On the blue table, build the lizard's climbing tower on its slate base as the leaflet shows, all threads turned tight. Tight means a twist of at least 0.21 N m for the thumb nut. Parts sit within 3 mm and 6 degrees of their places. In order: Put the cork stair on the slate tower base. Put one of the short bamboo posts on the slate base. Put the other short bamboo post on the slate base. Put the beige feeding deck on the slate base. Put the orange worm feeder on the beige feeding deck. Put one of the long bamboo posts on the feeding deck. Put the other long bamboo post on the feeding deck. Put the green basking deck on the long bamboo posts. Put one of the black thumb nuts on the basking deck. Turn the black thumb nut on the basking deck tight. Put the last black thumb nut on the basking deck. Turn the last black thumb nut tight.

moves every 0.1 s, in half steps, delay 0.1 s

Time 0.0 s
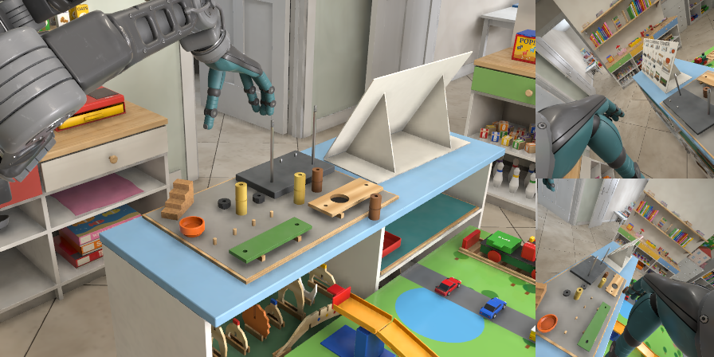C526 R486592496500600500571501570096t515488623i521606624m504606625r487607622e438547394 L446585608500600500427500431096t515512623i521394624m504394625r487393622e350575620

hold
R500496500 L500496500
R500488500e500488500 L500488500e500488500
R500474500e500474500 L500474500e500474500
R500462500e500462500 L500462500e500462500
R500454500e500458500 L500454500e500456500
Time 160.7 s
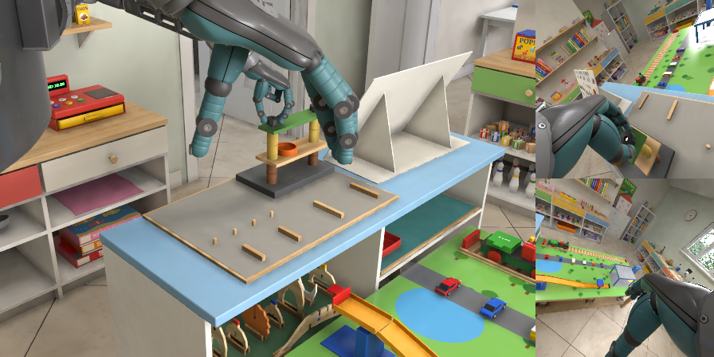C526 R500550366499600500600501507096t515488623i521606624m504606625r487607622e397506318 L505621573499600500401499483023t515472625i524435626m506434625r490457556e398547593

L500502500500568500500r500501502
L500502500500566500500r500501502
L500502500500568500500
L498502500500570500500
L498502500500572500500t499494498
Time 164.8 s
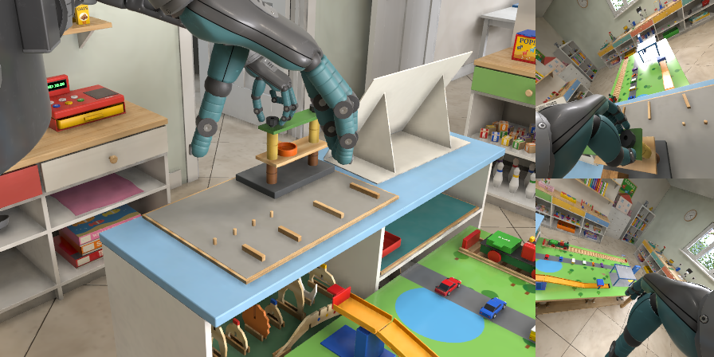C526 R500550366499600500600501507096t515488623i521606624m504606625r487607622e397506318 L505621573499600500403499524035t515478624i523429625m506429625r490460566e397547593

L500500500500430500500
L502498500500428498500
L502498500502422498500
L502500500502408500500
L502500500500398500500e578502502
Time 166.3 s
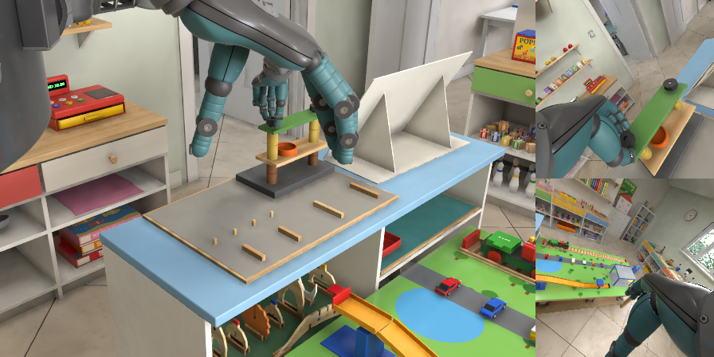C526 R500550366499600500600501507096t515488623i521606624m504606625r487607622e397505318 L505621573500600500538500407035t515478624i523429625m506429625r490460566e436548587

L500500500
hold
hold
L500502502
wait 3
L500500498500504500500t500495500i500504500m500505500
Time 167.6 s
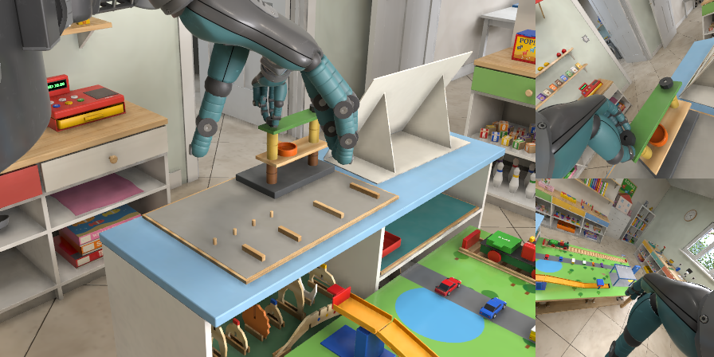C526 R500550366499600500600501507096t515488623i521606624m504606625r487607622e397506318 L505621573500600500530500405026t515474624i523433625m506433626r490460566e435548587

L498500500500602500500t502475491i499510497m499512495
L498500500500606500500t500480493i499508497m499510496r500500497
L500498502500608500500t500481494i499509497m500511496r500500497
L500498502498606500500t499483495i499508498
L500498502498602500500t499484495m500509497r500500497
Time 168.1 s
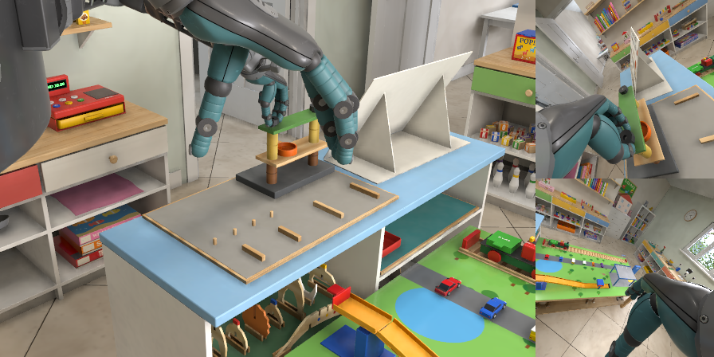C526 R500550366499600500600501508096t515488623i521606624m504606625r487607622e397506318 L505622573499600500439500421021t516471624i523435625m506435625r490460561e414548593

L500498500498598500500t499486496i499506499m500508497r500499497
L500498500500590498500t498488497i499505499m500507498
L500500500498580498500t499489497r500499497e462502496
L500500500498572500500t499490497i500504499m500506498r500499498
L500500502498568500500t499491498i500503499
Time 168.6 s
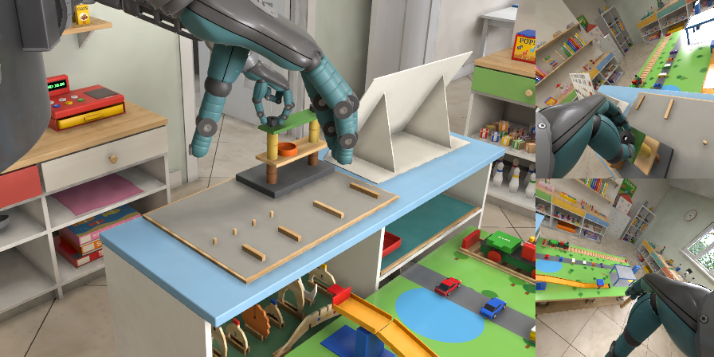C526 R500550366499600500600501508096t515488623i521606624m504606625r487607622e397506318 L505622573499600500401499489022t515472624i523435625m507434625r490458557e397547593

L500500502500568500500t499492498m499505498r500499499
L500500502500566500500
L500500502500568500500
L500500500500572500500t499491498
L500500500498574500500t499489497m500506498
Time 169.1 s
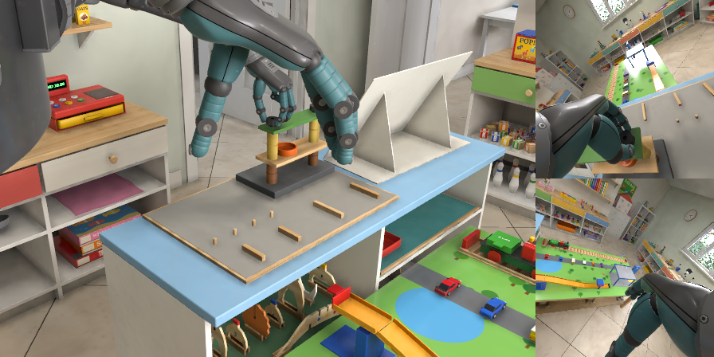C526 R500550366499600500600501507096t515488623i521606624m504606625r487607622e397506318 L505622573499600500412499548022t515472624i524435625m506435625r490457556e399547593

L500500500498584500500i499504499
L500500500500596500500e580498498
L502500500500604502500
Re500496502 L502500500500606502500t499489497e602496483
L500500498500608502500i500504499
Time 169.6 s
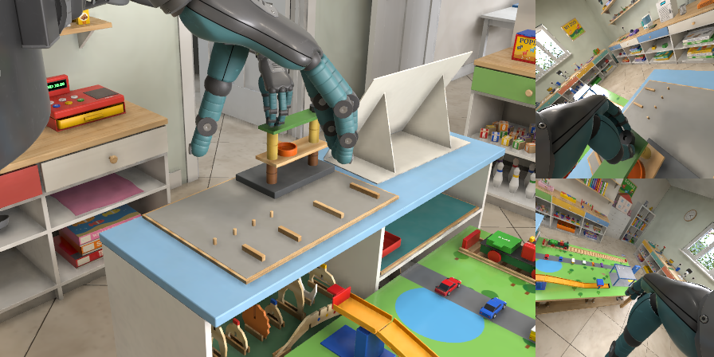C526 R500550366499600500600501507096t515488623i521606624m504606625r487607622e397505318 L505622573500600500476500597022t515472624i523435625m506435625r490457556e415547592

L500498498502608500500
L500500498500608502500e592498467
L500500498502608502500
L500498498502608502500
L500498498502606502500
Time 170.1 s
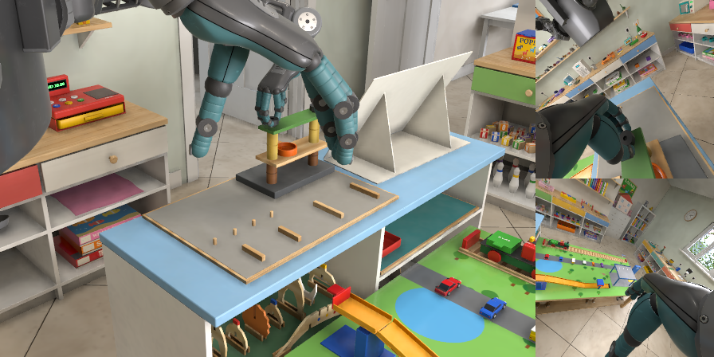C526 R500550366499600500600501507096t515488623i521606624m504606625r487607622e397506319 L505621573501600500566500575022t515472624i524436625m506435625r490457556e439547585

L500498498502576502500e534492482
L500498498502536502500
hold
hold
L500500498502496502500t498490498i499502500m500504499
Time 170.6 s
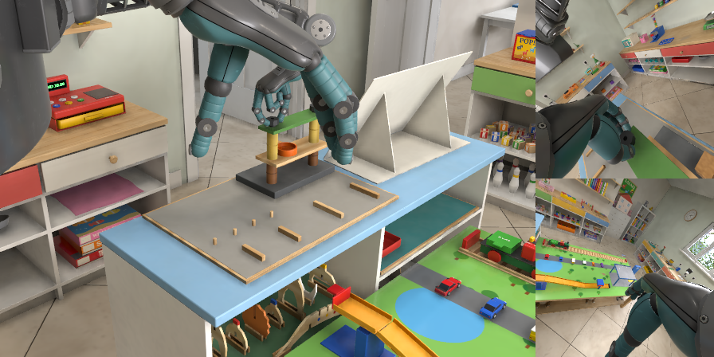C526 R500550366499600500600501507096t515488623i521606624m504606625r487607622e397506318 L505621573500600499592500540022t516472624i524436625m506435625r490457556e446547581

L500500498502492502500t499496499i500501500m500502499
L500500498502490500500t500501500i500499500m500499500
L498500500502484500500t500503500i500498500m500498500
L498500500502452500500t500504500i500495500m500496500
L500500500500416500500t500504500m500496500
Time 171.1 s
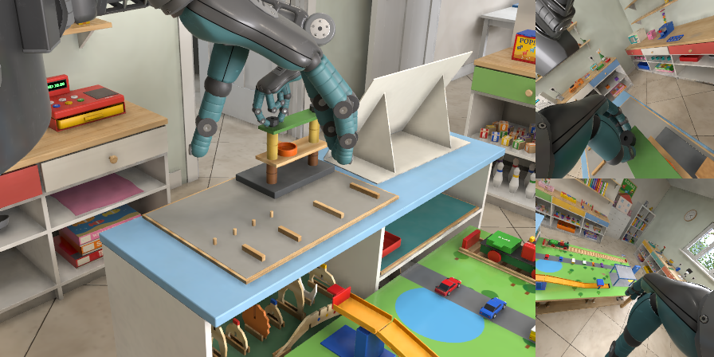C526 R500550366499600500600501507096t515488623i521606624m504606625r487607622e397506318 L505621573500600500587500550027t516475624i524434625m506433625r490457556e446547582

L498500502500398500500m500496500r500500501e444500528
L498500502500394500500t500501500r500501505
L500502502502392498500i500499500r500503506
L498504502500392498500r500502507
L498500500500394498500i500499500r500501505
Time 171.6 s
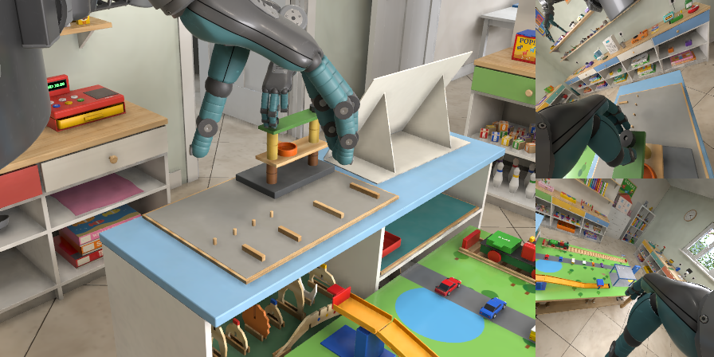C526 R500550366499600500600501507096t515488623i521606624m504606625r487607622e397504318 L505622573500600501512499599034t515478624i524430625m506429625r490459561e431548589

L498498500500394500500r500500504
L500498500500394498500
L500500500500398498500
L498500498500410498500e428502502
L500500498500422498500
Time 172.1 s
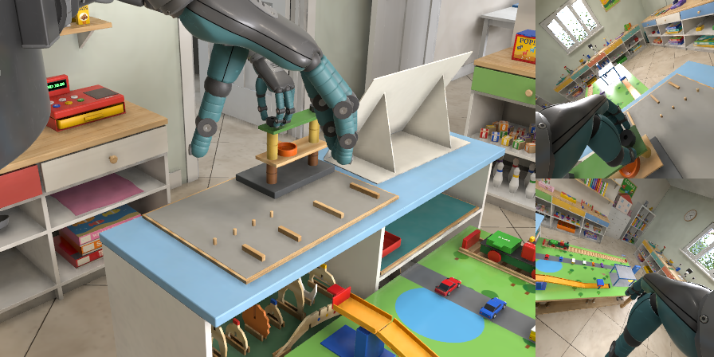C526 R500550366499600500600501507096t515488623i521606624m504606625r487607622e397505318 L505622573499600501434499575034t515478624i524429625m506429625r490460566e407547593

L500498500500428498500
Re500498500 L500498500500432498500e468504498
L500500498500434498500
L502498496500434498500
L500502498500430500500
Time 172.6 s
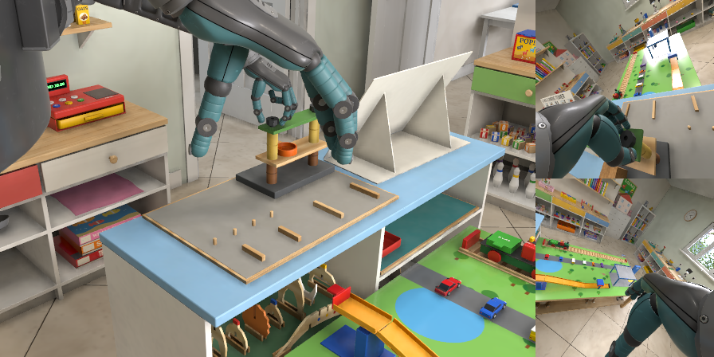C526 R500550366499600500600501507096t515488623i521606624m504606625r487607622e397505318 L505621573500600500401500513034t515478624i524429625m506429625r490460566e396548593

L500500500500428500500
L502498500500426500500
L502498500502416500500
L502500500502404498500
L502500500502396498500
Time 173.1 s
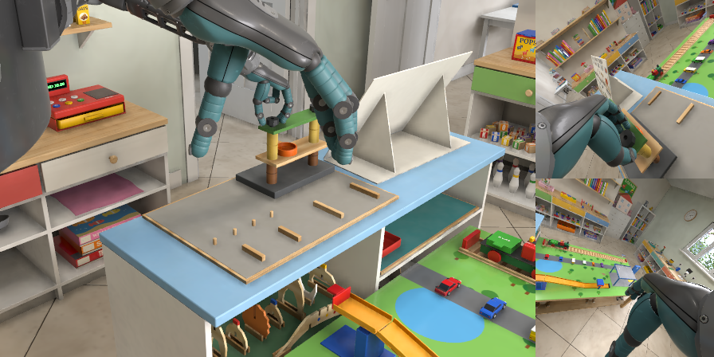C526 R500550366499600500600501507096t515488623i521606624m504606625r487607622e397505318 L505621573499600500416499446034t515478624i524429625m506429625r490460566e401547593

L502500500500392500500
L502500500500392500500e606498485
L500500500500392502500
L500498500502394502500
L500502500500396502500
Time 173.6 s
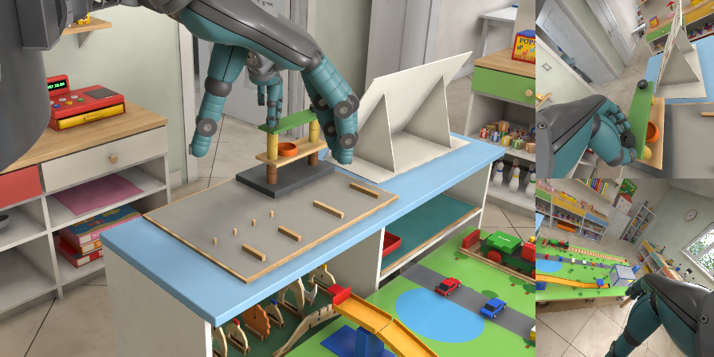C526 R500550366499600500600501507096t515488623i521606624m504606625r487607622e397505318 L505621573501600500487500401034t515478624i524429625m506429625r490460566e424548591

L498502498500428502500e558504478
L498500498500468504500
hold
hold
L500502500500504500500t500496500i500503500m500504500
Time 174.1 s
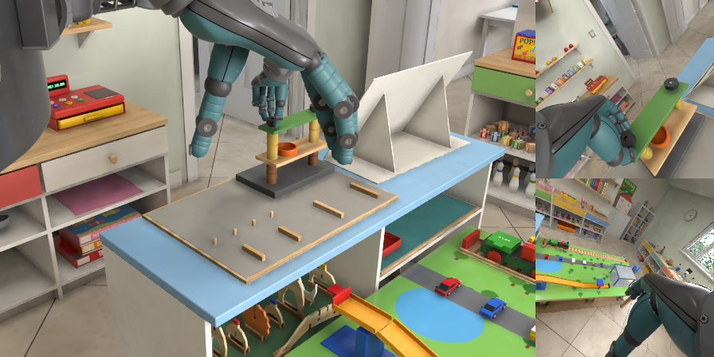C526 R500550366499600500600501507096t515488623i521606624m504606625r487607622e397505318 L505621573500600500538500407034t515478624i524429625m506429625r490460566e436548586

L500502500500508500500t500495500i500504500m500505500
L500502500500510500500t500495500i500504500m500505500
L500502500500516500500t499499500i500504500m500504500
L500500500500548500500t500493499i499502500m500502499r500500499
L500500500498584500500t501484495i499505498m500506497r500500497
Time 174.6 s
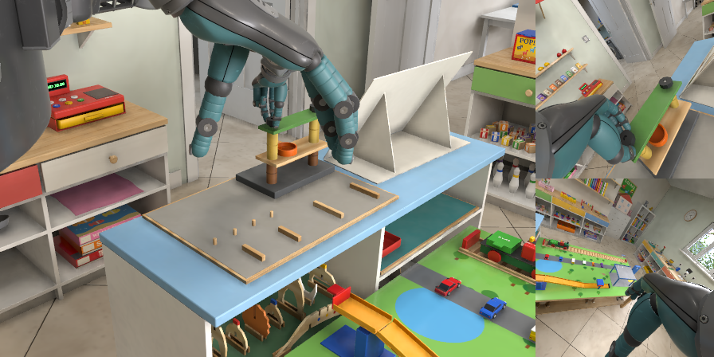C526 R500550366499600500600501507096t515488623i521606624m504606625r487607622e397505318 L505622573500600500527501404025t515474625i524434625m506434626r490460566e435548587

L500500500498602500500t502478493i499508497m500509496
L500500500500606500500t501482494m500507497r500500497
L502498500500606498500t501482495i499510498m500509497r500500497
L502498500498606498500
L502498500498604500500r500500497
